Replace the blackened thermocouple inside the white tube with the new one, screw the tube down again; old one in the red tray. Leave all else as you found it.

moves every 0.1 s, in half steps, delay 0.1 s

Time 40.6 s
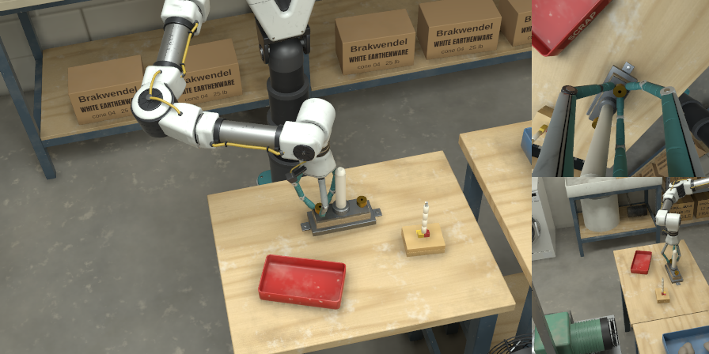C547 R499868556500600501480499598024t500480700i515509699m485508700e411794573

R502496501500412500500t500508498i494496498m507496497
R502496501500392500500t500514496i487492495m515492494
R502498501500384500500i487491494
R502498504498382499500i488489495
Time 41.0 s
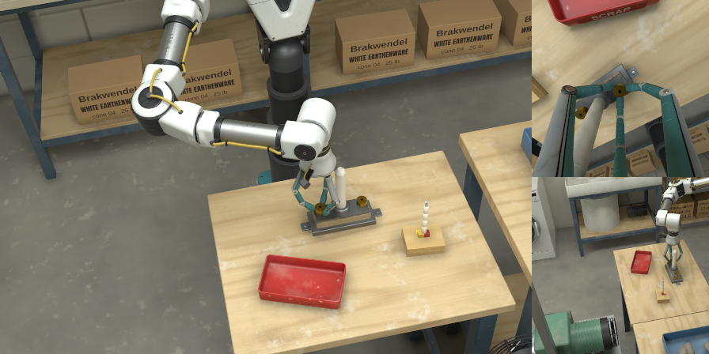C547 R498868556500600500434499575021t500482699i512510699m486507699e412793573

R503496502500404500500
R503492502500440500500t500511497i489488495
R503492502
Ri488487494m515492495
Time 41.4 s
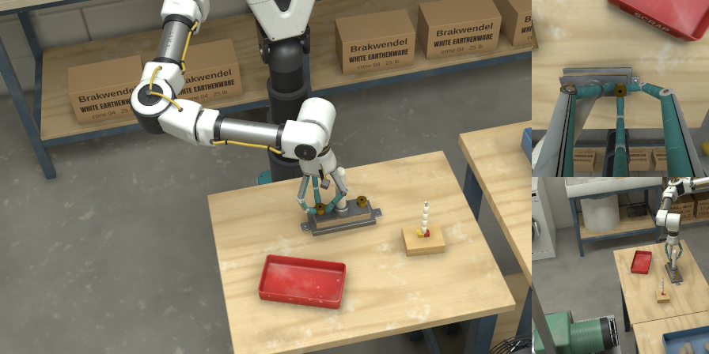C547 R498867556499600500406499533020t500482699i513510699m487508699e412790572

Rt500513496i486485493m517491494
R503492502t500515495i483484492m519490493
Rt500516495i482484491m519489492
hold
Rt500512496i486488494m514492494
R503496502500504500500t500504499i495496498m505497498
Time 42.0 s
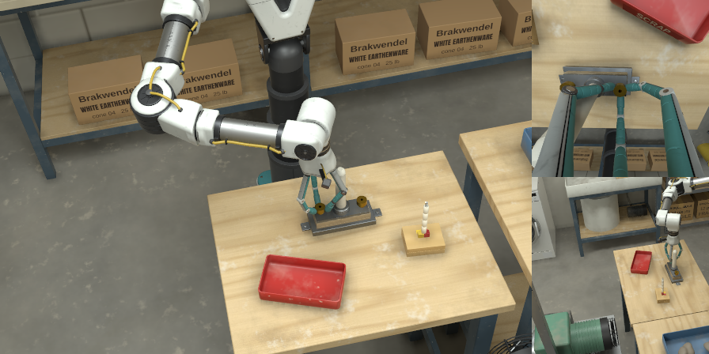C547 R498867556500600500405500532020t500482699i513510699m488508699e412790572

R503498502500516500500t500499500i501500500m499500500
R503500502500546500500t500498500i501500500m499500500
R500500503498578499500t500498500i501500500m499500500
R500500503500602500500t500497500i501500500m498501500
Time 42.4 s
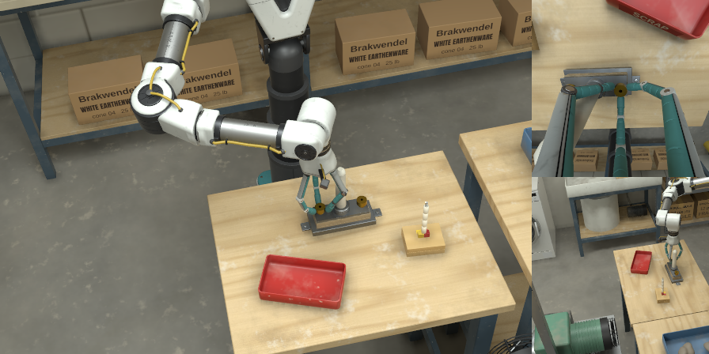C547 R499867556500600500409500541024t500481699i515511700m486509699e412790572

R500500503500614500500t500498500i501501500
R500498503500618500500t500499500i501501499
R500498503500614500500i502501500m497501500
R500498503500580500500i502500500m497501500
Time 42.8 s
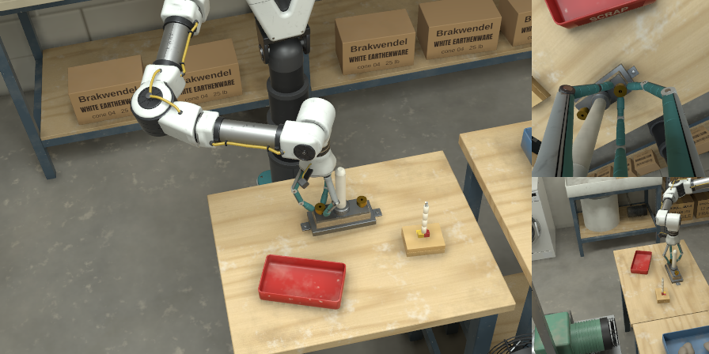C547 R499867556500600500451500587028t500478699i517512699m484510699e411793573

R500498503499542502500
Ri501499500
Rm499500500
R503498502500500500500i501500500
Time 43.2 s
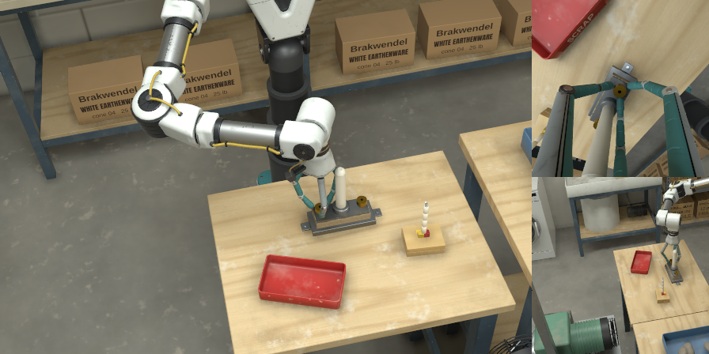C547 R498868556500600500485500599031t500478699i518511699m481511699e411795573

hold
R502498501500498500500t500504500i496497500m504498500
R500498503500494500500i496497500
R500498503500492500500t500504500i496497500m504498500
R500498503500490500500t500499500i496498500m504498500
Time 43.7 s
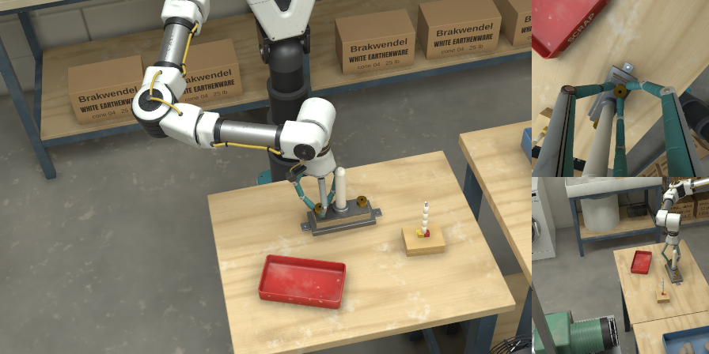C547 R499868556500600500483500599025t500481699i516509700m484509700e412795573

R502498504500472500500t500506498i493496497m507496497
R502498504500442500500t500512496i485492494m514492494
R502498501500412500500t500518494i480488491m519489491
R502496501500392500500i482487492m518490493
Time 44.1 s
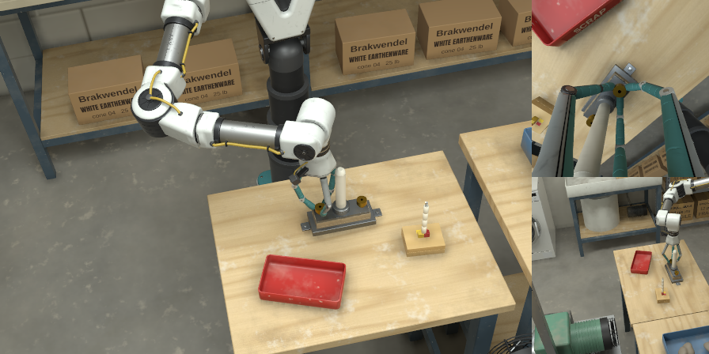C547 R499868556500600500462500592021t500482699i513509699m486507699e411794573

R502496501500384500500t500511497i489490495m512494496
R502496504500382500500t500510497i489489495
R502494504500402500500i489488495
R502492504500440500500
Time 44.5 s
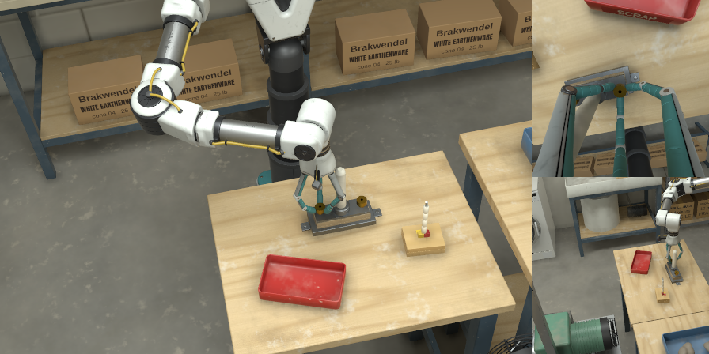C547 R498868556500600500412500548020t500482698i514509699m487508699e411792572

R503490502t500511497i487488495
Rt500513496i485487493m514491494
Rt500515496i483485492m516490494
Rt500515495i482484491m517489493
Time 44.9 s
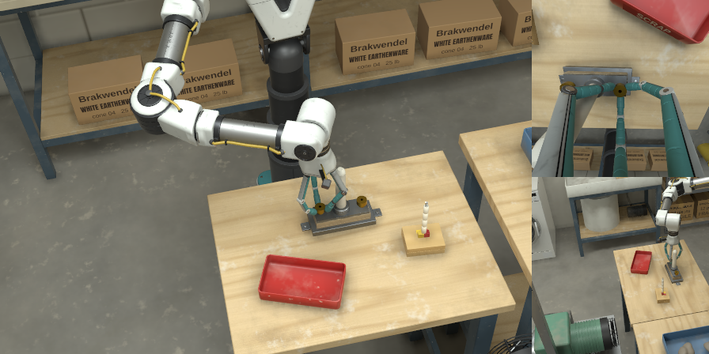C547 R498867556500600500405500531020t500482699i514509699m487508699e411790572

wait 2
R503496502498504499500t500508498i491492496m508494497
R503498502498514499500t500500501i500500501m500500501
R502498504500546500500t500499500i501500500m499500500
R502498504500578500500t500498500i501500500m499500500
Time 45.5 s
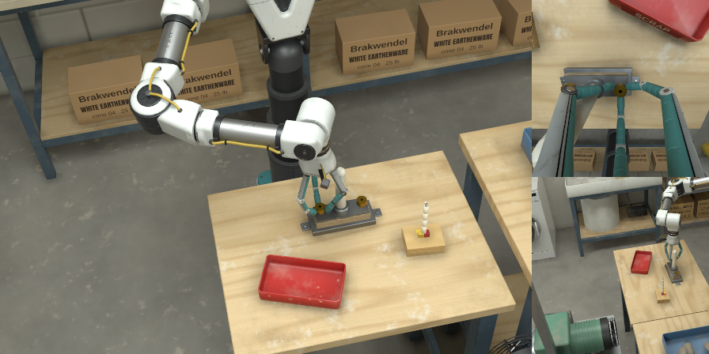C547 R499867556500600500407500536023t500482699i516510700m486510700e411791572

R500500503500602500500t500498499i501500499m498500499e498508503
R500500503500614500500t500497499i501501499
R500498503500618500500t500499500
R500498503500614500500i501501500m499501500
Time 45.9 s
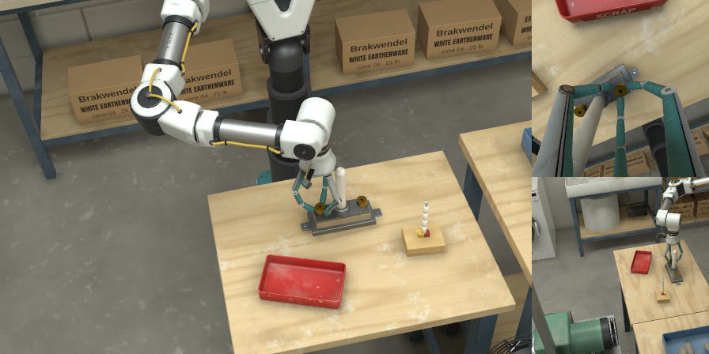C547 R499867556501600500444500583027t500479698i517510699m485510699e411792572

R500500503500580500500t500500501i501501500m497501500
R502500501500542500500
R502498501t500499500i501500500m497501500
R500498503500504503500t500499500
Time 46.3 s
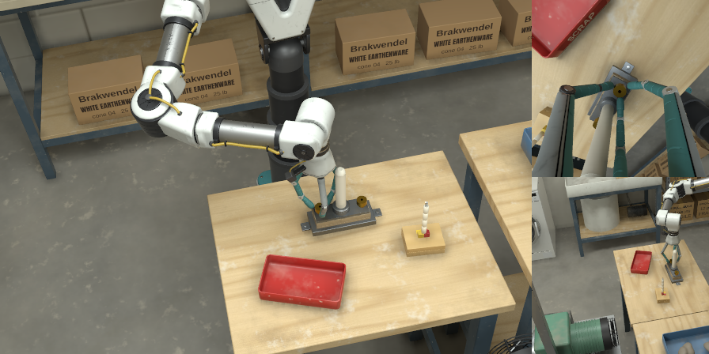C547 R499868556501600500484500599030t500479699i518511699m482511699e411794573

hold
hold
R502496501500500500500
R502496501500498500500t500504500i496498500m503498500
R502498501498494499500
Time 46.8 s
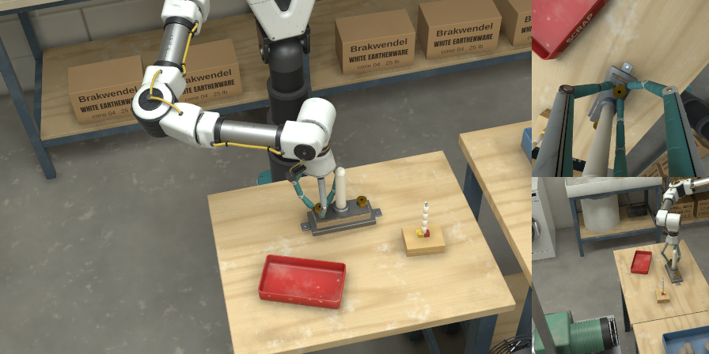C547 R498868556500600500485500599032t500478699i519511699m481511699e412794573

R502498504500492500500t500504500i496498500m503498500
R502498504500490500500t500499500i496498500m503498500
R502498504500472500500i501500500m503498500
R502498504500440500500i501500500m503498500
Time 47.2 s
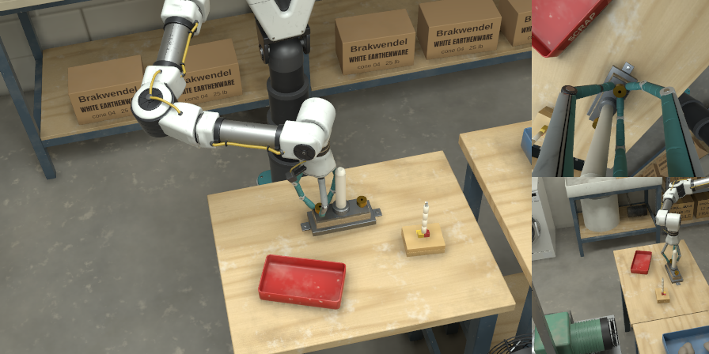C547 R498867556500600500481500598024t500480700i515509699m484509699e411794573

R502498501500412500500t500504499i496497498m503499499
R502498501500392500500t500509498i489493497m508496497
R502498501500384500500i488493496m509495496
R500498503500382500500t500509497i488492496m511494496
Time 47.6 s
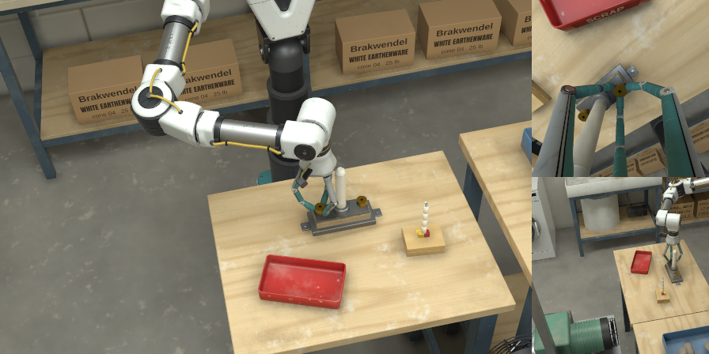C547 R499868556500600500441500580022t500481699i514509699m486508699e412792572

R500496503500404500500t500510497i486491495m513493495
R502494504500442500500t500512496i483490493m515492494
R503492502t500513495i481489492m517490493
Rt500513496
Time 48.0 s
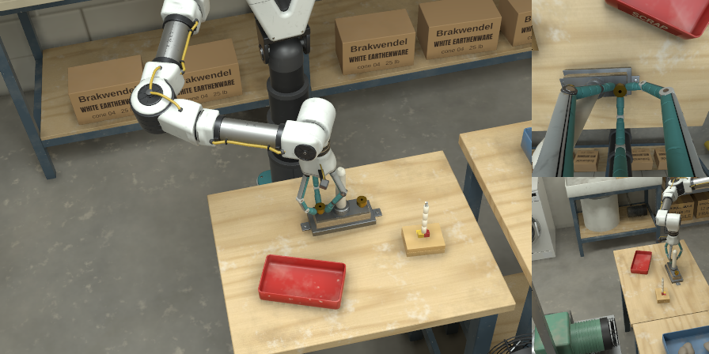C547 R498867556500600500406500535020t500482699i514509699m487508698e412790572

R502494504500498500500
Ri481488492
Rt500513496m518490493
Ri480488492
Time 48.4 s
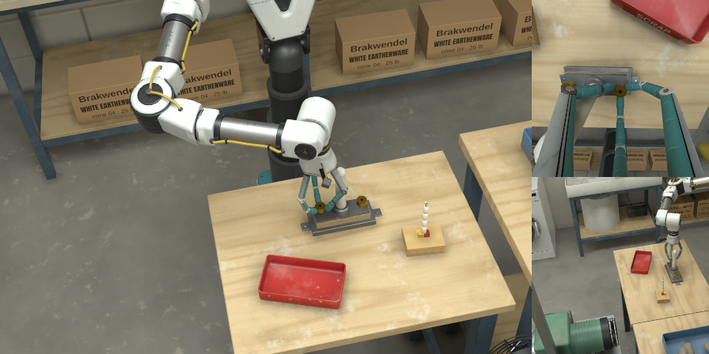C547 R498867556500600500405500531020t500483698i514509699m487507698e412790572

R500494500
R488484489i481489492m516491493
R473474472t500512496i482489493m515492494
R453476452t500511497
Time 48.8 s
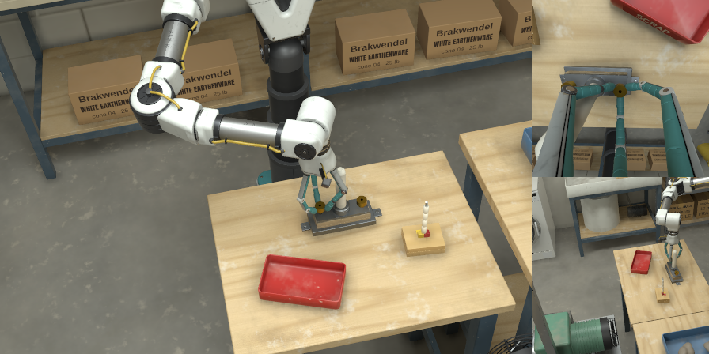C547 R498866556500600500405500531020t500483698i514509699m487508698e411789572

R440488440i483490494m514492495
R439510439
R444532445t500511497i484490494
R462556464
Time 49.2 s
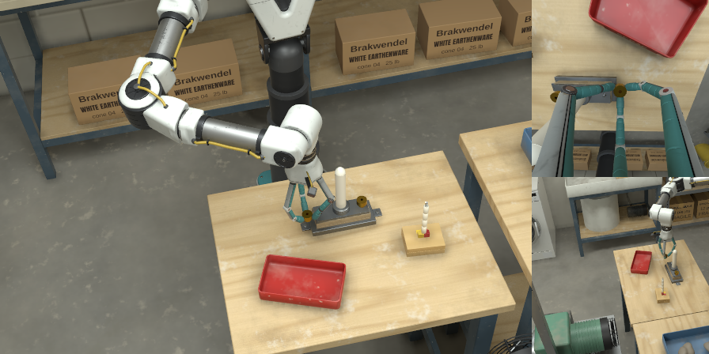C547 R489864546500600500405500532020t500482699i514509699m487507699e405787573

R480570483
R494568495
R500554500t500510497m515493495
R502530501
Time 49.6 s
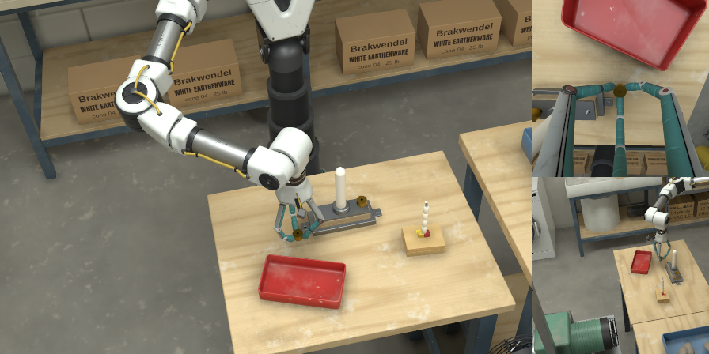C547 R484875541500600501405499532020t500482699i514509699m487507699e403791575

Ri484491494
R502502504498500499500
hold
hold
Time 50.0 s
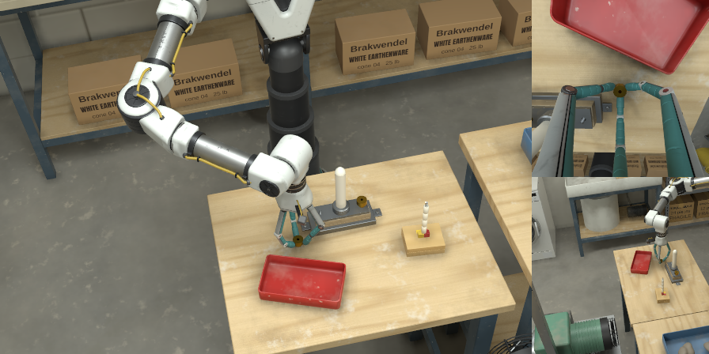C547 R484879541500600500405500532020t500482699i514509699m487508699e403793575

hold
Rt500505498i492495497m507496497
R503498502t500499500i500500501m500500501
Ri501500500m499500500
Rt500499500i501501500m499501500
Rt500498500i501501499m498501499
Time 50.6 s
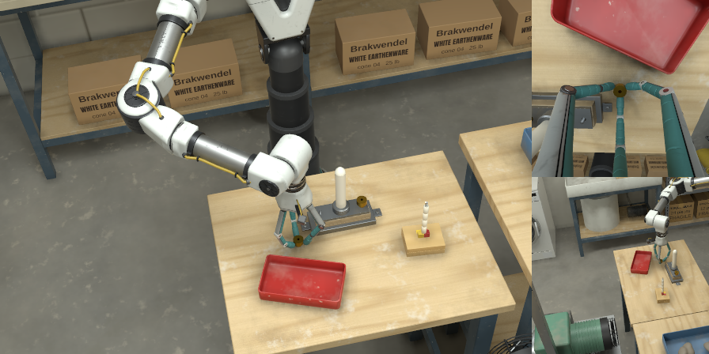C547 R484879541500600500405500532023t500481699i515509700m485508699e403793575

R500496503t500497500i502501500m498502500
Rt500491500i509505500m491505500
Rm491505500
Rt500495501i507503500m493504501
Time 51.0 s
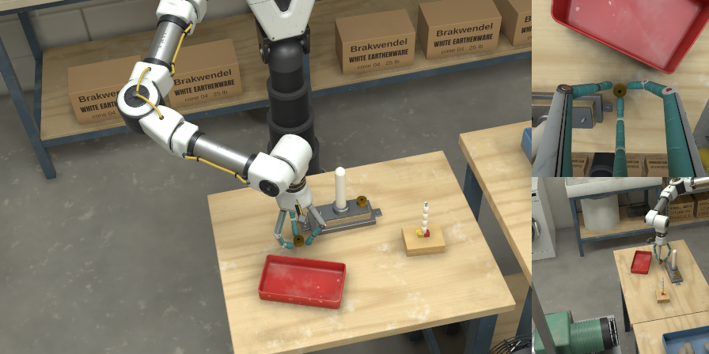C547 R484879541500600500405500532037t500474699i521513699m479512699e403793575

hold
R502480501
R502446501
R502410501
